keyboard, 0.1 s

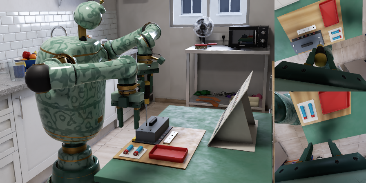R -43 391 1094, 0 100 1, 92 0 -38, 50. L 28 325 1341, 0 100 -5, -80 -3 -60, 29. Base. Camera 568, -1 24 97, 100 3 0

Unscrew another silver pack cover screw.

L> a3 w2 e13 x10
